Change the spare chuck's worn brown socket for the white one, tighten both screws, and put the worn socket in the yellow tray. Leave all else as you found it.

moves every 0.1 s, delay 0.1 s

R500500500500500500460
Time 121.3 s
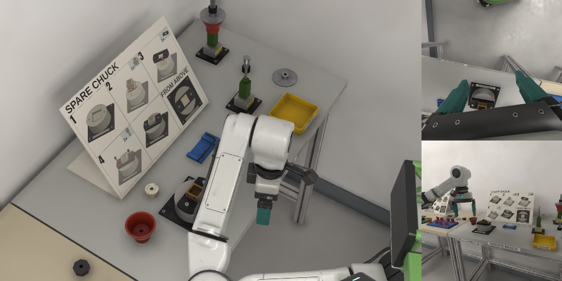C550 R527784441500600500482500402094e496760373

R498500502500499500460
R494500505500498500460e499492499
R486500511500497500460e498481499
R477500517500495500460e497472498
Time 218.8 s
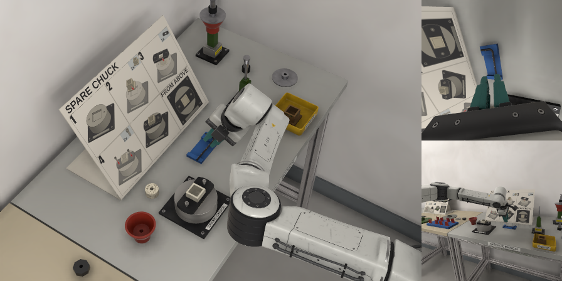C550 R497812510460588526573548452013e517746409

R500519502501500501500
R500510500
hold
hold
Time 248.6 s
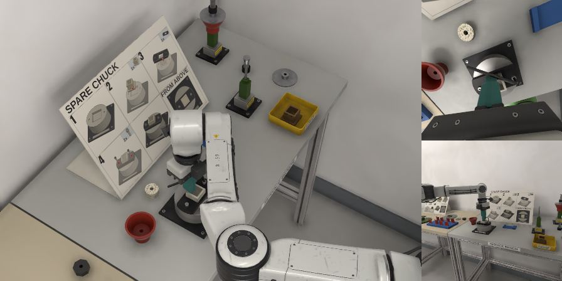C550 R481808471501600500569499573000e511747391

R534501543500498501500
R550500524500498501500
R554500496500498501500
R547499475501497500500
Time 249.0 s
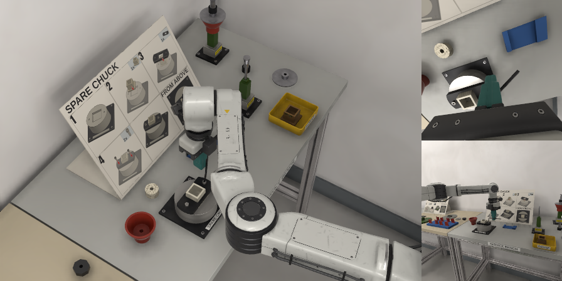C550 R493808488500600500566500575000e515747405

R528499476
hold
hold
hold
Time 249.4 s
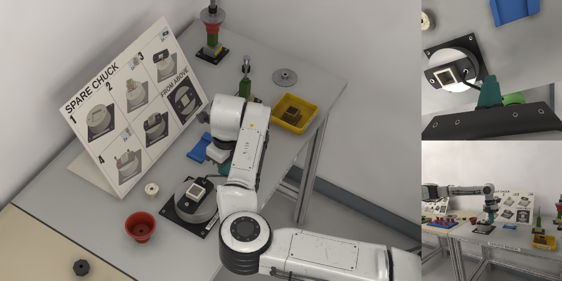C550 R506808481500600501564500577000e512747395

hold
hold
hold
hold
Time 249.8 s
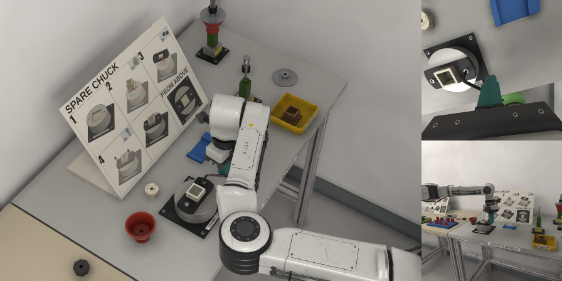C550 R505808481500600500564499577000e512747395

R497499475500499500500
R490499452500498500500
R471498451500497500500
R456498470499498500500
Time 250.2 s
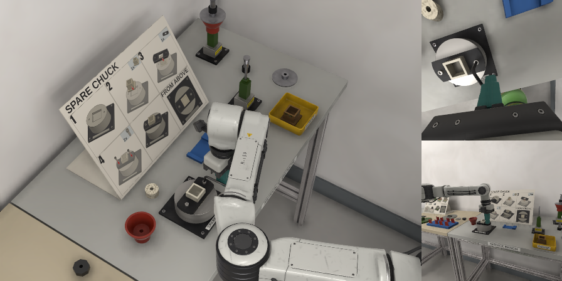C550 R503808471500600501563499578000e510746385

R447499496499497500500
R450499521
R469500543500498500500
R492500554500498501500
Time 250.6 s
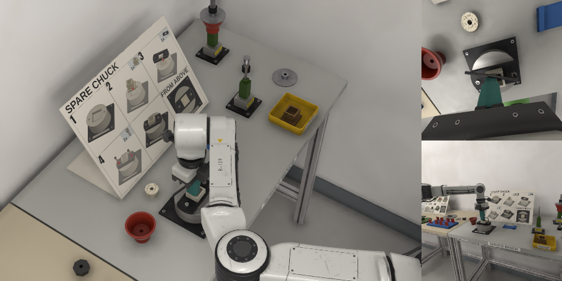C550 R483808468501600500560500580000e510746387

R520501551500498501500
R542501538
R553501512
R553500487e491503469
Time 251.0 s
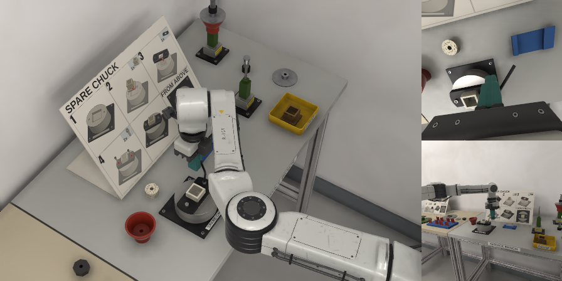C550 R489808487501600500558500582000e515746406

R537499461
R517498448
R489498447
R466498457
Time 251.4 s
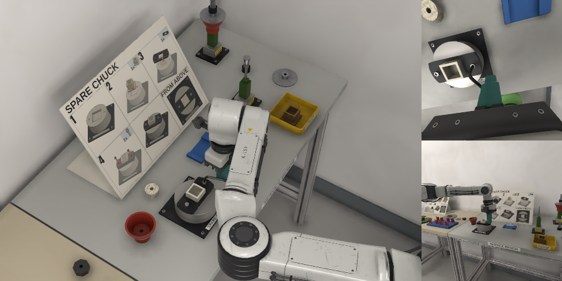C550 R504808474500600500558500581000e510746388

R450499480
R446499505
R458500532
R476500549
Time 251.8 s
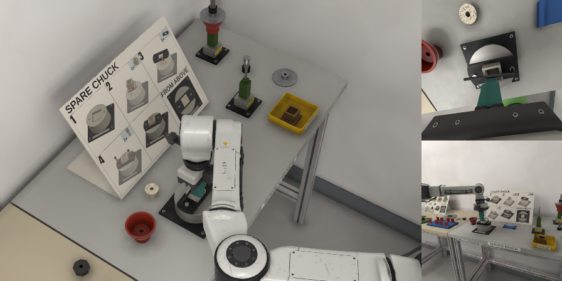C550 R486808466501600500558500582000e510746383

R504501555
R529501548
R547501527
R555500504e496503484
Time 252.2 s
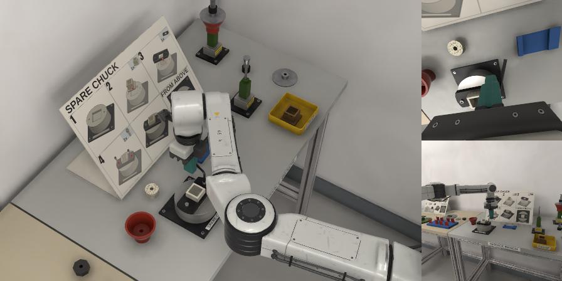C550 R486808486501600500558500582000e515746405

R546499481
R533499468
R516501465
R505499470
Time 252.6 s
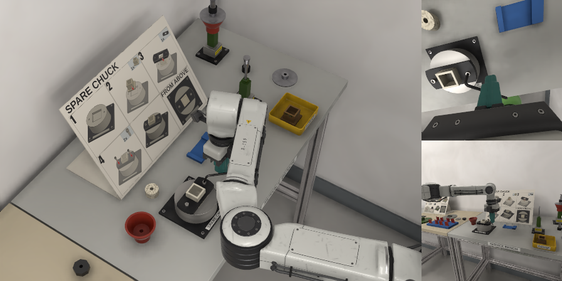C550 R505808481500600500558500582000e512746395

R499499478
R497499485
R499500495
R501499503
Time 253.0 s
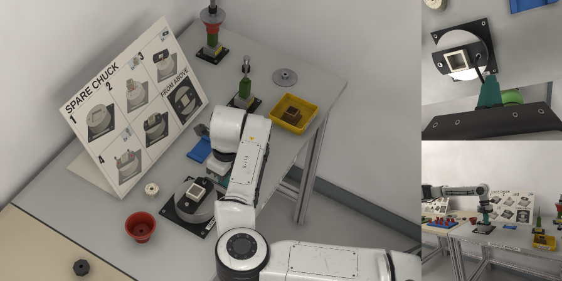C550 R505808471500600500558500582000e510746385

R502493505
R501486504
R501482501
R500483498500500500519
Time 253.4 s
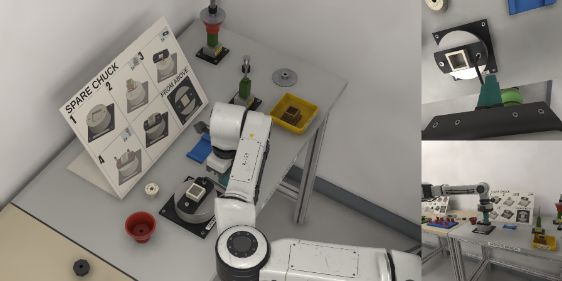C550 R506805472500600500558500582000e510745386

R499489490
R499496485
R499499487
R499500494
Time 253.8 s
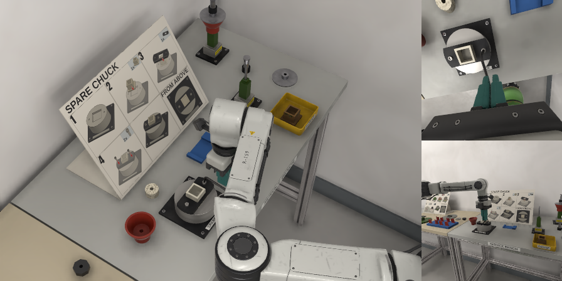C550 R505801469500600500558500582011e510742383

hold
hold
R500503499500501501500
R500506498501503501500
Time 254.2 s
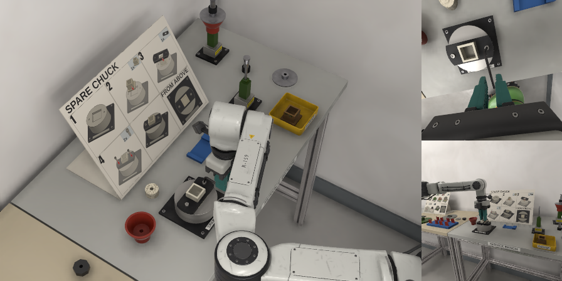C550 R505801467500600500558500581019e509742381

R500511498501503501500
R500514499
R501513500
R501509500
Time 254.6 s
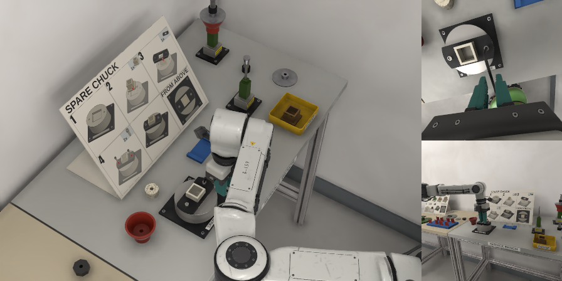C550 R505806466499600501560500580019e509744380

R500504500
hold
hold
R500500500500500501481
hold
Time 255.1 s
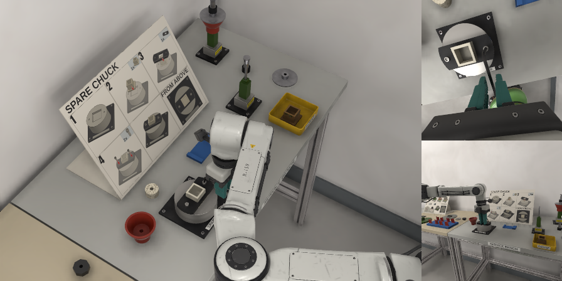C550 R505808466499600501560500580019e509746380

hold
hold
hold
hold
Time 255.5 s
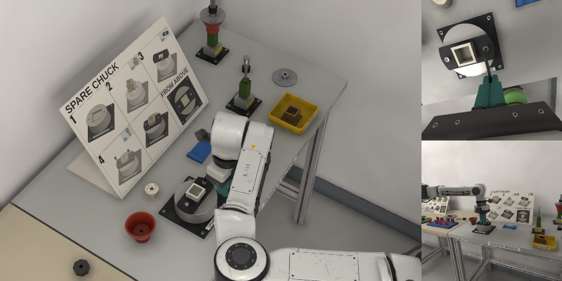C550 R505808466498600501560500580005e509746380

hold
hold
R498497499498505497500
R496496497495510494500
R493495496493515493500
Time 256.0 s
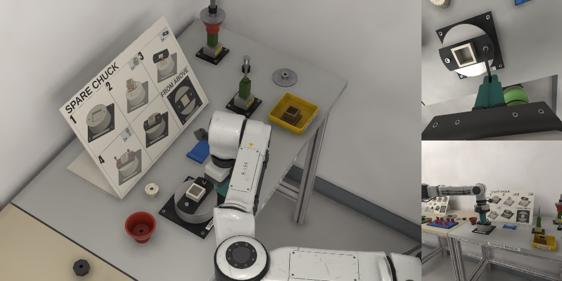C550 R504807466501600498564500577004e509745380

R491495494493519493500
R489497493496524496500
R488499493499527499500
R487500494500529500500
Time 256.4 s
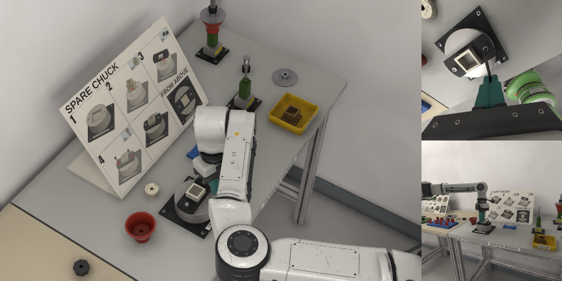C550 R501805463508599489585499553004e510743385

R486499495499529500500
R485500496500529501500
R485500498500529501500
R485500500501529501500
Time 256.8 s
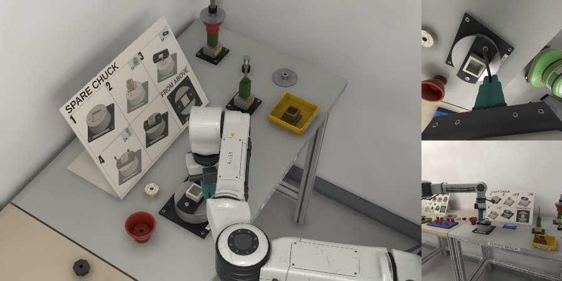C550 R495805461503599486599499513004e510742385

R485500501501529501500
R484500503501529501500
R484500505501529501500
R485500507501529501500
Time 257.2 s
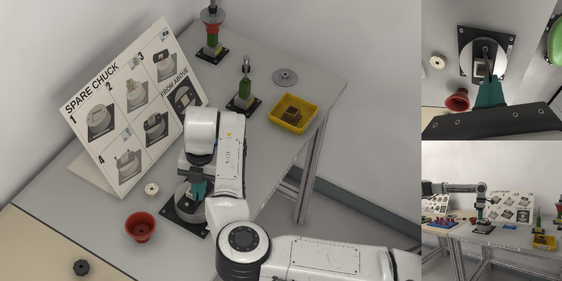C550 R488805462497599487596499471004e510741386

R486500509501530501500
R486500510501530501500
R487500512501530500500
R489500513501529500500e501504507
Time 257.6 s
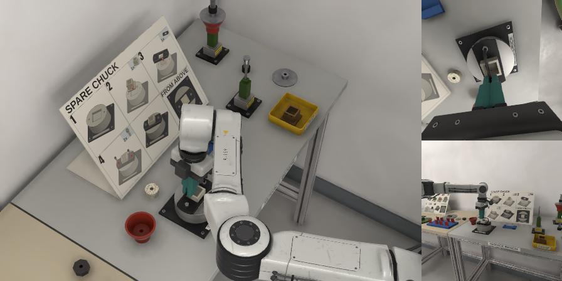C550 R483805465492599489575499433004e510741388

R490500515502529501500
R492500516502530501500
R493500517502530500500
R495500518502531500500
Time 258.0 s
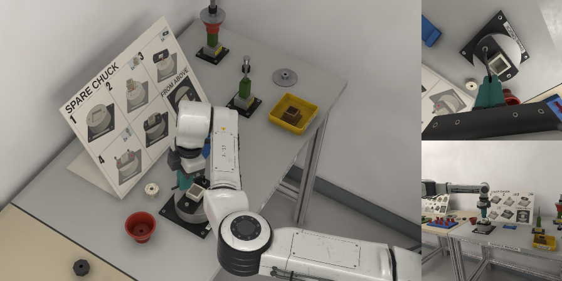C550 R479805470488599493541499409004e511741391

R497500519502531500500
R499500519502531500500
R501500520502531500500
R503500520502531499500
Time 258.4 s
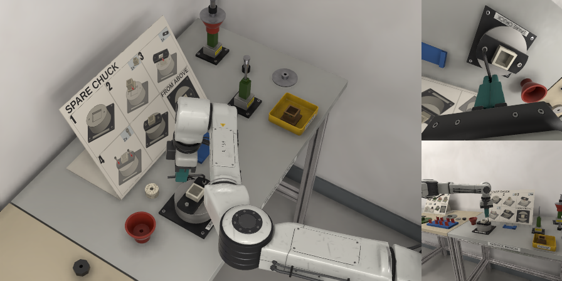C550 R478805476486599498499498400004e512741394

R505501520502531499500
R506501518502527499500
R507501516502522499500
R506501512502514499500
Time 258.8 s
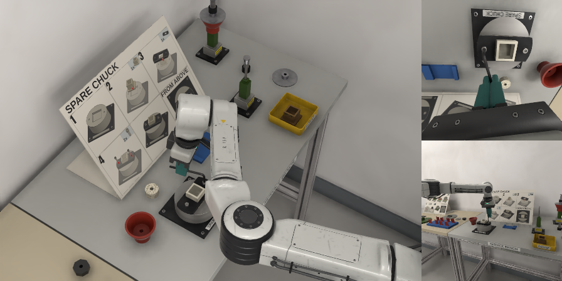C550 R479805481487599503463498407005e512741397

hold
R504501507502504499500
hold
hold
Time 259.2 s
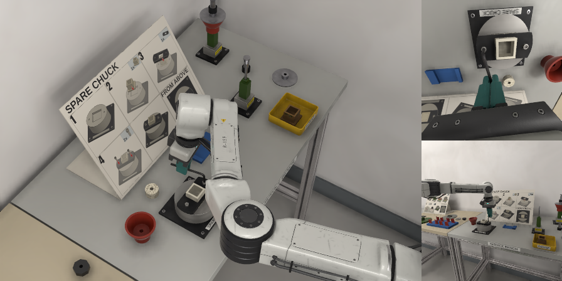C550 R479805482487599504456498410005e512741397

hold
R503501504502497500500
R502501501502492500500
R500501498502490499500
R499500496501488499500
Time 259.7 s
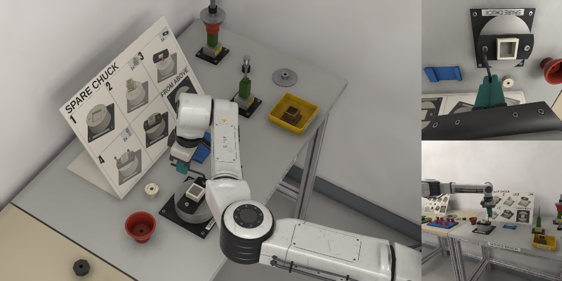C550 R479805482487599504461499408004e512741397

R500498497
R501493498500495500500
R500487496501493500500
R499484491500486500500
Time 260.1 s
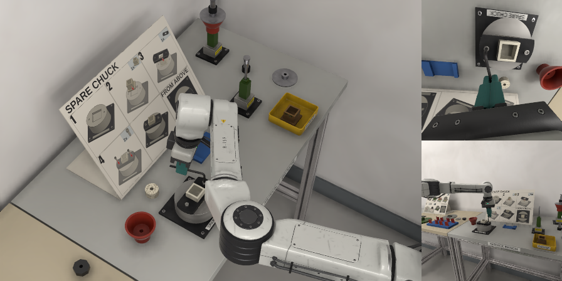C550 R479804481487599504472500404004e512740396

R498489482500472499500
R497496474500460499500
R499499470500454500500e496501483
R504500471500453500500
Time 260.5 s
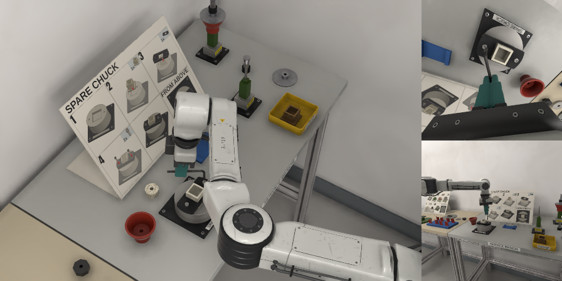C550 R478800473487599499510500400004e511737392

R508500474500453500500
R510501475499452500500
R513499478499452500500
R517499481500453499500
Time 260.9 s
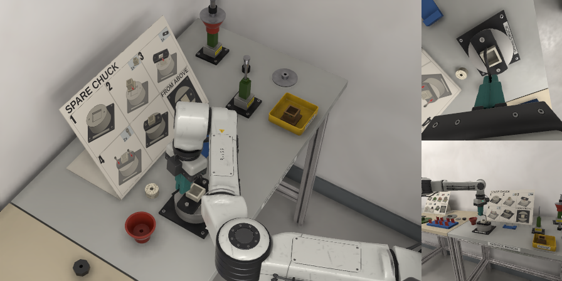C550 R480800462490599491572500430004e510738385

R518500485500453499500
R519499489500452500500
R520500494500452500500
R520499498500452500500
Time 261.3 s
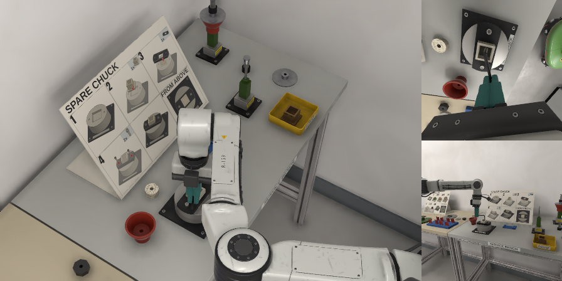C550 R487800455499599487600500493004e509738379

R518500502500452500500
R517500505500452500500
R515499508500453499500
R512499511500453500500
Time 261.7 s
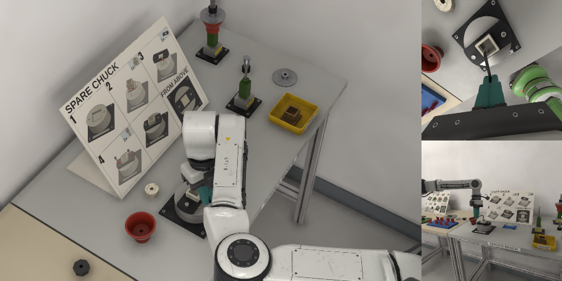C550 R495800455508599489580500560004e509738377

R508499514500452500500
R504500516500452500500
R500500517500453500500
R497500517500453500500
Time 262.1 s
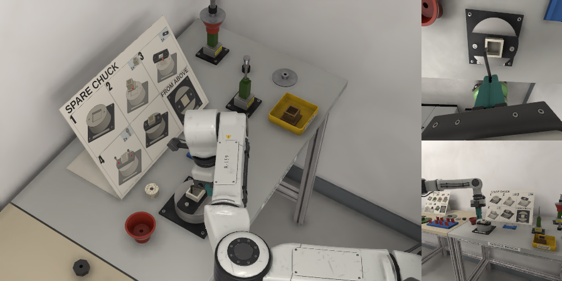C550 R499800461513599497522500597004e509738378

R492499517500453500500
R488499516500452500500
R485499514500452500500
R483500512500455500500
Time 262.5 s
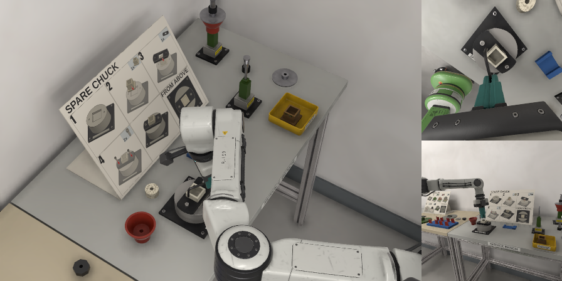C550 R496800468512599506454500589004e509737381

R484503508500464500500
R489506505500475501500
R494509502501487501500
R499510501
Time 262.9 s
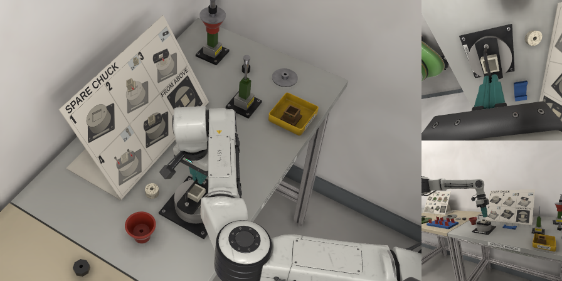C550 R490801472507599511415500553004e510736383

R500506500500499500500e500508500
hold
R500499500
hold
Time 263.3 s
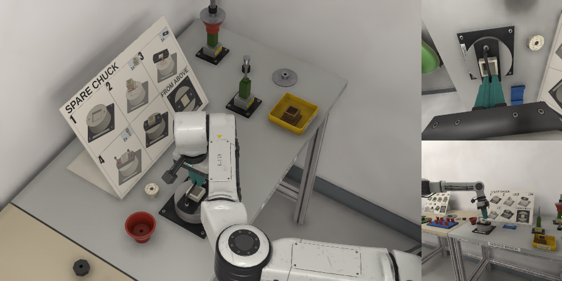C550 R489804472507599512413500549004e510739383

hold
R501501499
hold
R501501500
